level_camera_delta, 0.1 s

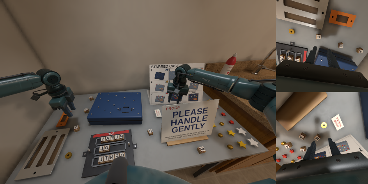R 228 435 452, 0 100 -1, -97 0 23, 42. L -358 406 343, 1 100 0, -15 0 99, 35. Base. Camera 551, 0 62 78, 100 0 0

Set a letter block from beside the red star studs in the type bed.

R563500517501510499500 L500500500 B500500500
